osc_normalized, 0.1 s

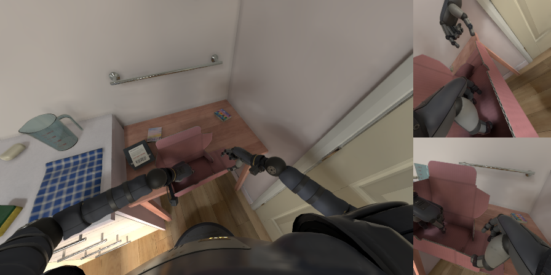R 419 -162 96, 11 56 -82, 93 23 28, 37, tips 15 11 124, 15 83 125, 6 44 74, -10 40 66, -22 39 60. L 414 47 16, 24 9 -97, -38 92 -1, 45, tips 10 -5 124, 13 -87 125, 6 -44 72, -10 -41 64, -21 -39 59. Base. Head -10 52. Camera 121 -14 692, 61 -11 -79, -17 -98 0

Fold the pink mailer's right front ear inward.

[-0.036, -0.008, 0.002, -0.017, -0.099, 0.006, 0.23, 0.000, 0.000, 0.000, 0.000, 0.000, 0.000, 0.000, 0.000, 0.000, 0.000, 0.000, 0.000, 0.000, 0.000, 0.000, 0.000, 0.000, 0.000, 0.000, 0.000, 0.000, 0.07, 0.000, 0.000, 0.000, 0.000, 0.000, 0.000, 0.000, 0.000, 0.000, 0.000, 0.000, 0.000, 0.000, 0.000, 0.000, 0.000, 0.000, 0.000, 0.000, 0.000]
